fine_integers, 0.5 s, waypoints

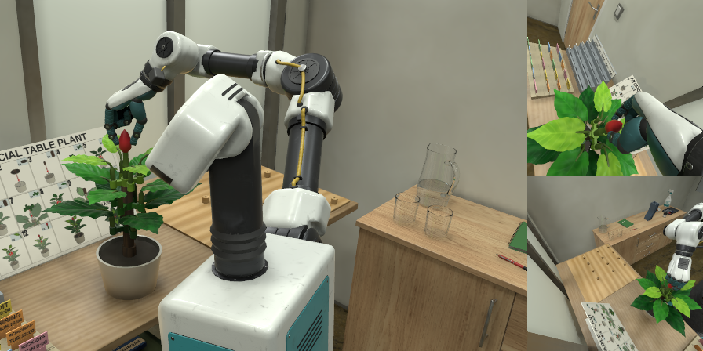R 512 -406 380, 2 -1 -100, 91 40 1, 9, tips 12 32 123, 16 66 125, 7 45 63, -10 43 56, -22 42 51. Base. Camera -237 531 823, 37 -84 -40, -90 -43 6
51165,-40626,38005,17035,26173,51,852,1168,3155,12324,1571,6553,12516,681,4461,6263,-1035,4267,5593,-2212,4207,5068,0,0,0

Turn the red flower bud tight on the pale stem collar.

51055,-40586,38033,18648,25098,-35,0,2829,7151,10122,2390,2496,10406,683,4468,6262,-1071,4216,5578,-2172,4207,5055,-4,-5,0
